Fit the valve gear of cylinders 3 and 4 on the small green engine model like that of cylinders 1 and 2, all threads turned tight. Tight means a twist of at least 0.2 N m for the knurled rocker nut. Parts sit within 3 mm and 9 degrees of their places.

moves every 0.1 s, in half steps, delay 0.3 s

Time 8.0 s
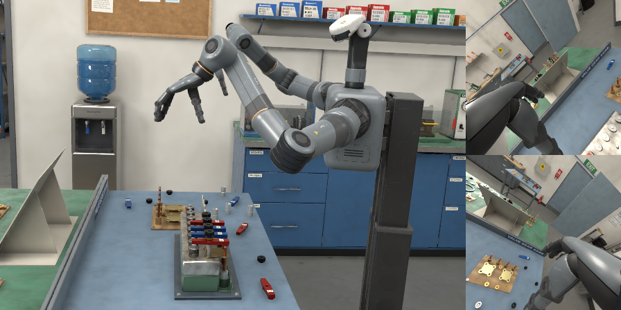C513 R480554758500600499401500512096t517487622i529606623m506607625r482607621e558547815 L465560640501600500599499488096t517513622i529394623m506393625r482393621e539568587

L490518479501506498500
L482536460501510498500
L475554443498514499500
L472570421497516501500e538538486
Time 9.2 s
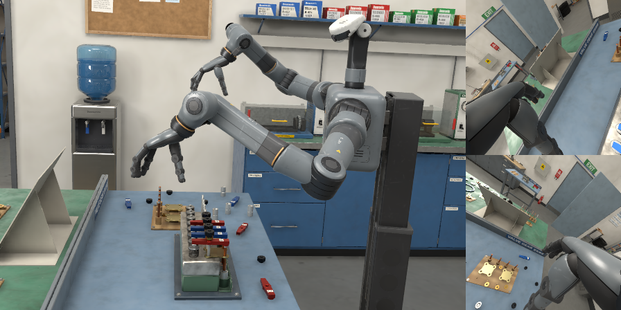C513 R479554758500600499401500512096t517487622i529606623m506607625r482607621e557547815 L456594598497600492594500466096t517513622i529394623m506393625r482393621e559582580

L507518468
hold
hold
hold
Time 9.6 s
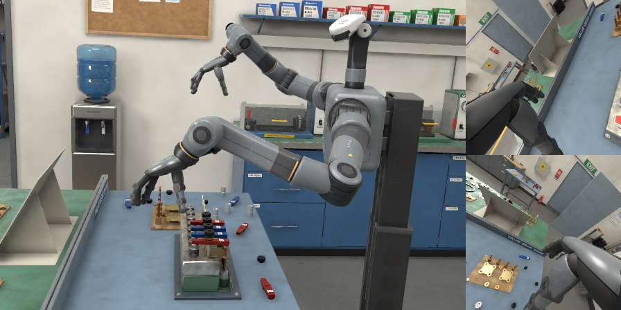C513 R480554758500600499401500512096t517487622i529606623m506607625r482607621e558547815 L460606579493599485592500462096t517513622i529394623m506393625r482393621e568585578

hold
R501500498 L503500499
Rm500487500r500495501
Rm500461491r502473499
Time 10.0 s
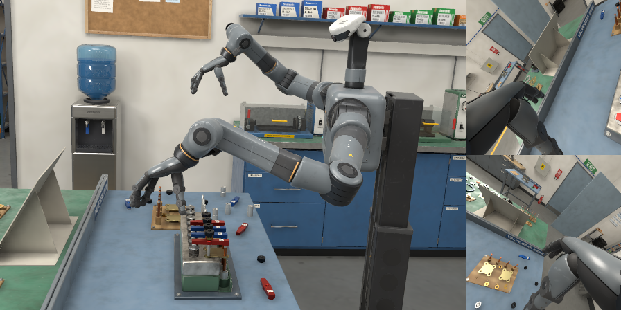C513 R479554759500600499401500512096t517487622i529606623m506607625r482607621e558547815 L459606579493599484592500462096t517513622i529394623m506393625r482393621e569585578

Ri500499500m500443469r505441478
Rm500453455r504441453
Rm500476461r502464448
hold
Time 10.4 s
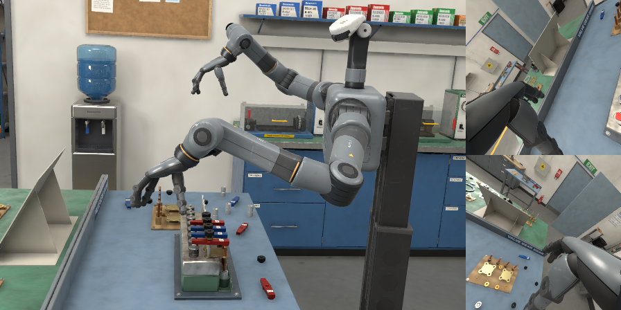C513 R480554758500600499401500512089t517487622i529606624m506580621r484589622e558547815 L460606579493599484592500462096t517513622i529394623m506393625r482393621e569585578

Rm500499492r500499490
Rr500500497
Rm500500499
R498500495496500500500
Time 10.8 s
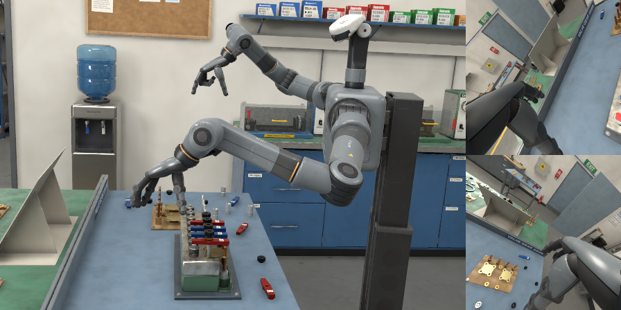C513 R480554758500600499401500512071t517487622i529605624m506544577r487540568e558547815 L460606579493599484592500462096t517513622i529394623m506393625r482393621e569585578

R496504485489502499500
R496508473480502499500e496508498
R496508460470504498500e498508499
R495508448459506497500e501516503
R495506439449510495500e501522503
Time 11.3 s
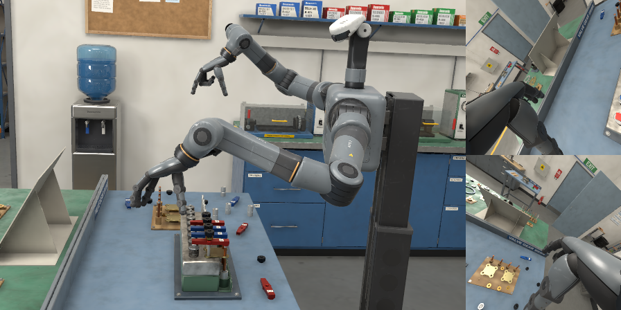C513 R479555757500600496401500512071t517487622i529605624m506544575r487540567e557548815 L460606579493599484592500462096t517513622i529394623m506393625r482393621e569585578

R496502433438514489500e498522499
R496496428429516485500e499530502
R492482427420520480500e498536499
R490472430411526471500e502536501
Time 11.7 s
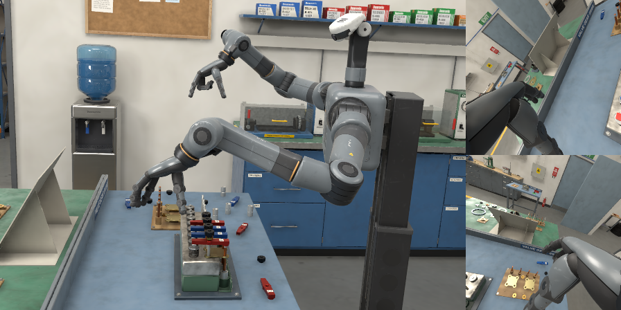C513 R478556745501594467402507516071t517487622i529605624m506544575r487540567e557551815 L460606579493599484592500462096t517513622i529394623m506393625r482393621e569584578

R488460440404528463500e501536498
R481448453396532452500e502546496
R475440470390532443500e507544499
R471438486386532434500e508548497
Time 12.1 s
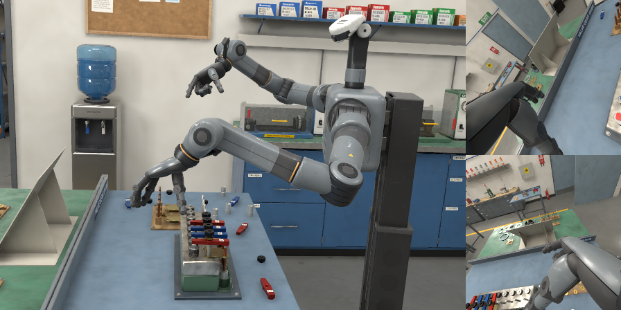C513 R476551728504559420408533519071t517487622i529605624m506544575r487540567e556557814 L460606579493599484592500462096t517513622i529394623m506393625r482393621e569585578

R475438496381528425500e511552496
R487444498378520418500e515554496
R502458501379512415500e521552499
R512476504385504413500e523550498
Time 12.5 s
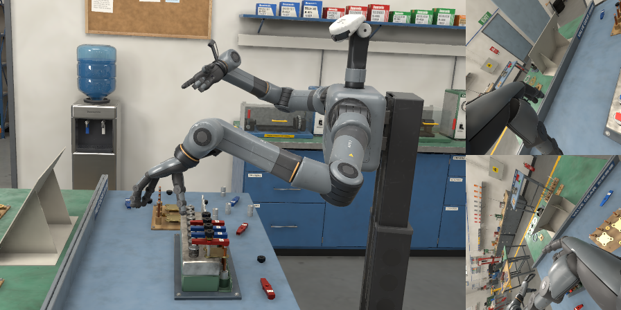C513 R471536720490482402434575493071t517487622i529605624m506544575r487540567e557567814 L460606579493599484592500462096t517513622i529394623m506393625r482393621e569585578

R513500506389500409500
R509526509395500402500
R502554514400502401500
R493580519412508407500
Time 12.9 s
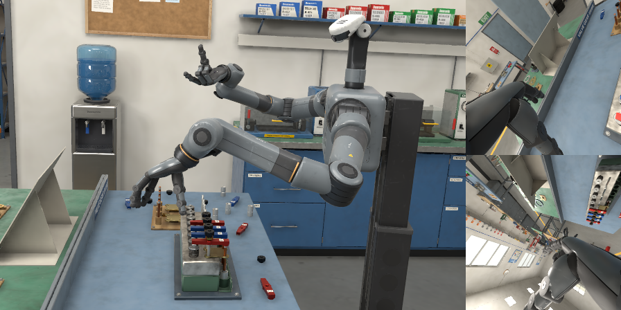C513 R468525722450430449480566428071t517487622i529605624m506544575r487540567e561577813 L460606579494599484592500462096t517513622i529394623m506393625r482393621e569585578

R484602523427516414500e521548486
R479616528441524421500e516546481
R480624530453530429500e512542481
R486624533464534437500
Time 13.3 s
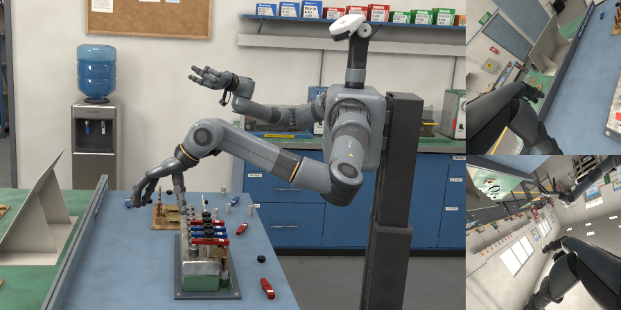C513 R467537727407464496504501400071t517487622i529605624m506544575r487540567e566587812 L460606579493599484592500462096t517513622i529394623m506393625r482393621e569585578

R495622531472534444500
R506614528477532448500 L500498500
R515606523481530453500
R522596518486528457500
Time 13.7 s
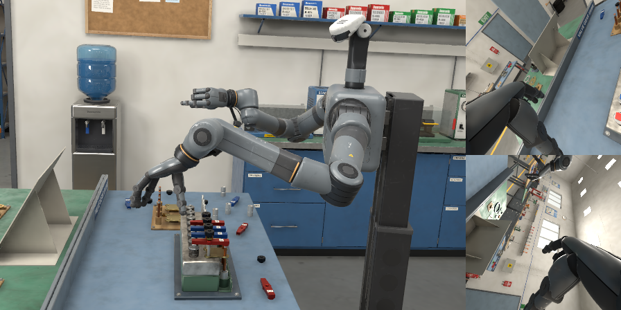C513 R463566734404521520474468409071t517487622i529605624m506544575r487540567e569596808 L460606579493599484592500462096t517513622i529394623m506393625r482393621e569585578

R524582514488524462500
R524568510489520468500
R523554507493516474500
R521540506496512480500
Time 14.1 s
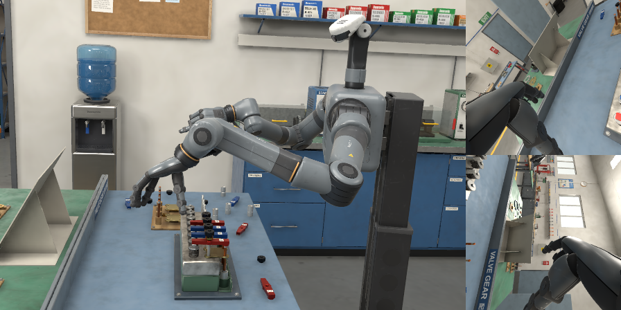C513 R466591740424556533444470423071t517487622i529605624m506544575r487540567e571602804 L460606579493599484592500462096t517513622i529394623m506393625r482393621e569585578

R516528504497510487500
R508516502497506492500
hold
R500500500
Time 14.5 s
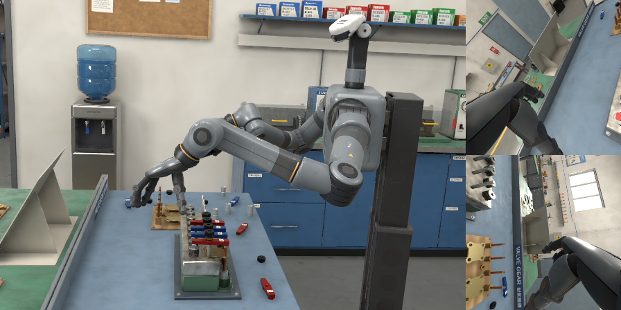C513 R472604742442572538429478433071t517487622i529605624m506544575r487540567e573606802 L460606579493599484592500462096t517513622i529394623m506393625r482393621e569585578

hold
hold
R504496502t500505502i499490502
R506500501t500511502i499484502
R513522500i499485501
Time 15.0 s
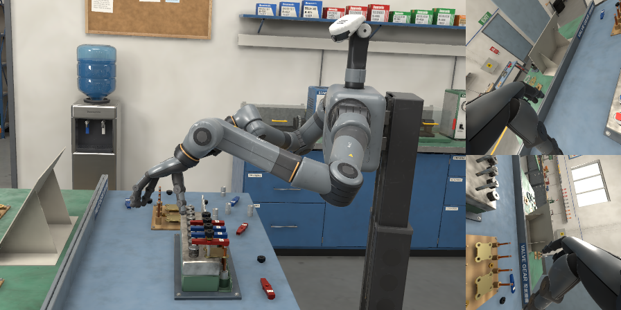C513 R473606742445575538427480435071t517487622i529605624m506544575r487540567e573606801 L460606579493599484592500462096t517513622i529394623m506393625r482393621e569585578

R521550502t500511501i499489500
R530574504t500511500i499490500
R534588504t500510500i499489500
R537594503t500509500i499489500e563516500
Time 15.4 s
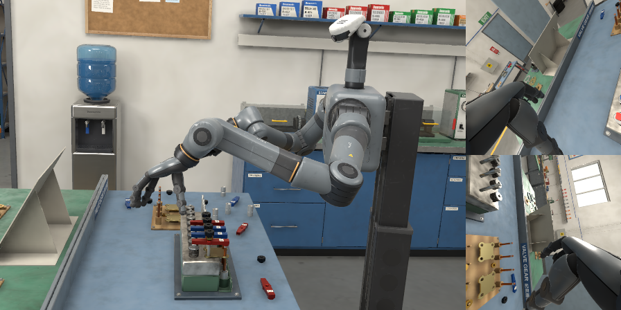C513 R475609742445575538427480435053t517497624i527589625m506544575r487540567e575607801 L460606579493599484592500462096t517513622i529394623m506393625r482393621e569585578

R535594502t500509500i499489500
R535594502t500509500i500494500
R535590502t500508500i500495500
R530578502t500508500
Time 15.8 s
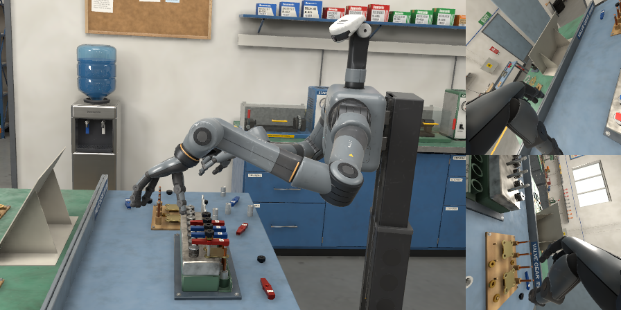C513 R483628743445574539427480435035t517509624i526576625m506544575r487540567e587611801 L460606579493599484592500462096t517513622i529394623m506393625r482393621e569585578

R526568502t500501499i500495499
R515554501t501513497i499485496m500500498r500501498
R506544501t500504500i500501500m500499500r500501500
R500530500t500507499i500496499m500500499r500500499
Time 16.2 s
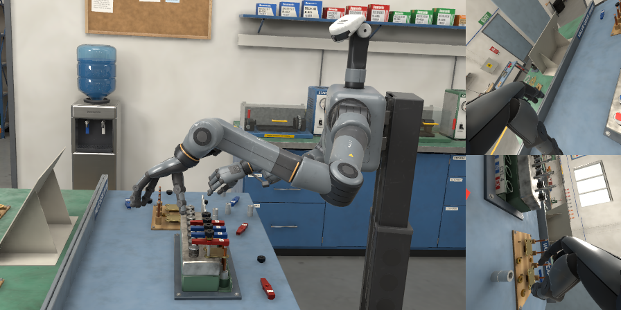C513 R490646743445574539427480435022t517519624i526570625m506544575r487540567e600615799 L460606579493599484592500462096t517513622i529394623m506393625r482393621e569585578

R500516500t499498501i501508502m500500501r500500501
R500506500
R500502500
hold
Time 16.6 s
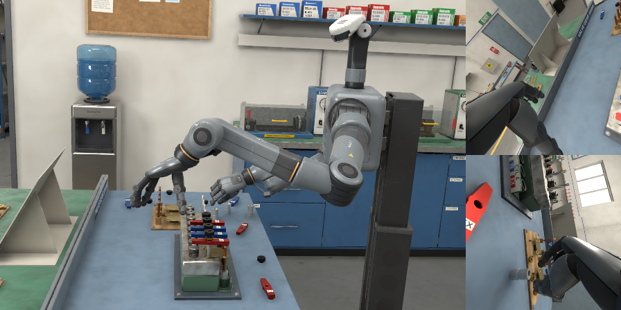C513 R491655743445574539427480435012t517526623i525564624m506544574r487540566e604617796 L460606579493599484592500462096t517513622i529394623m506393625r482393621e569585578

Rt500499500
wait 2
R499506502501500498500
R496516503
R497526501
R497528501e500502496
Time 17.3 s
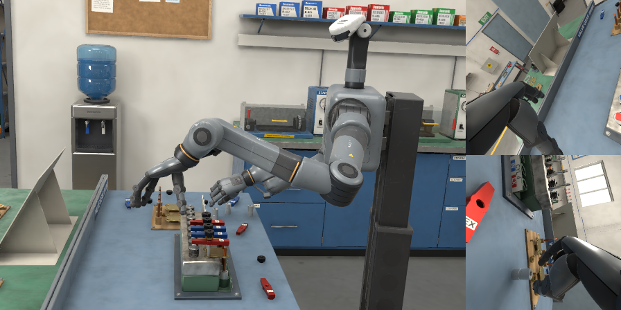C513 R491655743445574539427480435017t517523623i526569625m506544575r487541567e604617795 L460606579493599484592500462096t517513622i529394623m506393625r482393621e569585578

R499524502
R500514500
R502508501
hold
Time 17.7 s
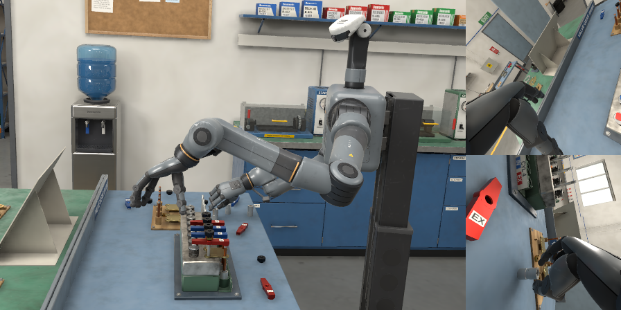C513 R490660743446575539426481435017t517523623i526569625m506544575r487541567e604618794 L460606579493599484592500462096t517513622i529394623m506393625r482393621e569585578

hold
hold
Rt500505500i499494500
hold
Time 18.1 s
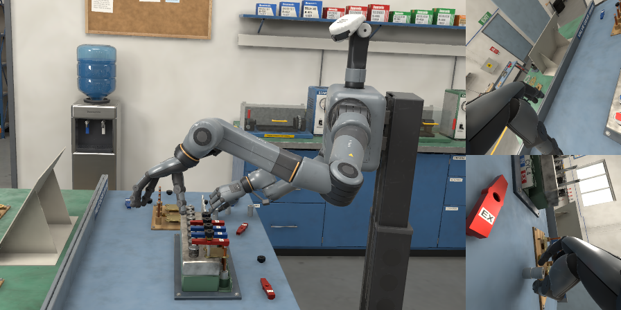C513 R490662743446575539427481435017t517523623i526569625m506544575r487541567e604618794 L460606579493599484592500462096t517513622i529394623m506393625r482393621e569585578

Rt500505500i499494500
Rt500504500i499494500
Rt500501500i499494500
Ri500497499
Rt501505499i500494498m500500499r500500499
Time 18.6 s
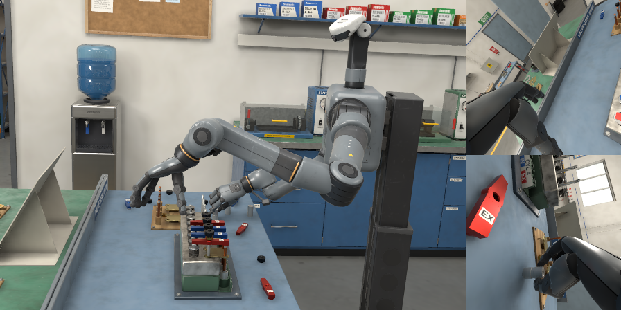C513 R490662743446575539427481435010t517527624i525563625m506544575r487541567e604618794 L460606579493599484592500462096t517513622i529394623m506393625r482393621e569585578

Rt501511497i499492496m500500497r500500497
R500494500t501511497i499491497
R500486500t501512497i499490497m500500497r500500497
R500472500m500500497r500500497
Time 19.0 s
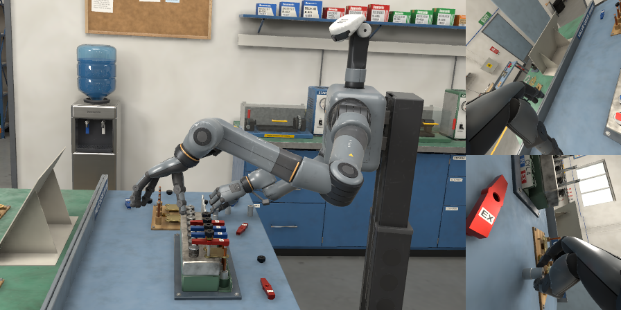C513 R490662743446575539427481435009t517527624i525561625m506544574r487541566e604618794 L460606579493599484592500462096t517513622i529394623m506393625r482393621e569585578

R500456500t502510498m500500497r500500497
R501438494500498500500m500500497r500500497
R502426483
R504434462502490501500m500500497r500501497
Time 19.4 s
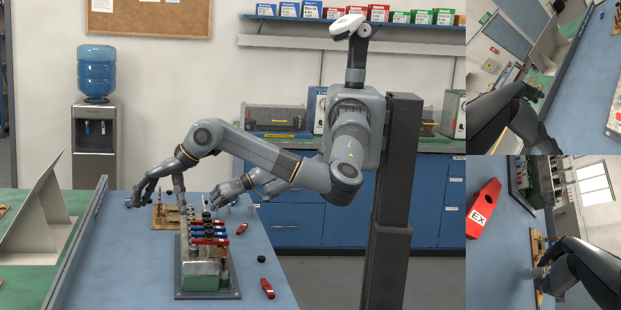C513 R490658743446575539427481435007t516529623i525561625m506544570r487541562e604617795 L460606579493599484592500462096t517513622i529394623m506393625r482393621e569585578

R507458432502478501500
R511480411500472500500
R512490401498470499500m500500497r500501498
R512494401498470499500
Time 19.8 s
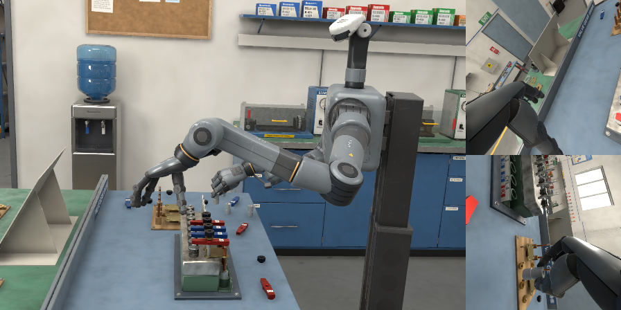C513 R491644737443574536431481431007t516529623i525561625m506544567r487541559e600615798 L460606579493599484592500462096t517513622i529394623m506393625r482393621e569585578

R511496403500470500500e450504484
R511496403500470500500
R512496401498470499500
R513494403498470499500
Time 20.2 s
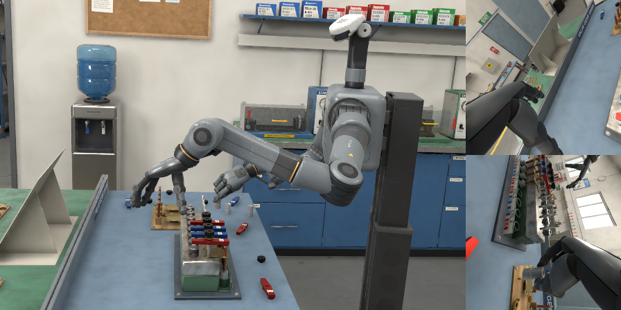C513 R493642716437575522448481417007t516529623i525561625m506544564r486542557e591617795 L460606579493599484592500462096t517513622i529394623m506393625r482393621e569585578

R513492403500470500500
R511494403500470500500
R511494403498470499500
R511494403498470499500
